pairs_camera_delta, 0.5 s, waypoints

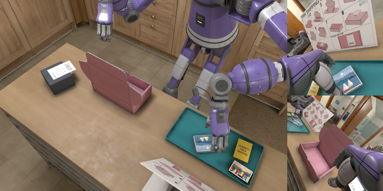R -155 -270 1040, -1 70 72, -11 71 -69, 36, tips 15 21 124, 21 73 125, 4 72 125, -13 73 121. L 258 162 888, 0 62 79, -7 -79 61, 91, tips 15 6 125, 21 -99 125, 4 -100 126, -13 -99 122. Base. Camera 864, 0 -62 -79

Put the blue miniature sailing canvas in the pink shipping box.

R: position x=-1 y=+1 z=+0 thumb thumb_x=+1 thumb_y=+0 thumb_z=-1 index index_x=+0 index_y=+1 index_z=+0 middle middle_x=+1 middle_y=+0 middle_z=+0 ring ring_x=+0 ring_y=+0 ring_z=+0 | L: position x=+0 y=+27 z=+37 grip=-4 thumb thumb_x=+0 thumb_y=-4 thumb_z=+1 index index_x=+0 index_y=+3 index_z=+1 middle middle_x=+0 middle_y=+1 middle_z=+0 ring ring_x=+0 ring_y=+1 ring_z=+0 | base forward=+0 left=+0 turn_left=+0.0
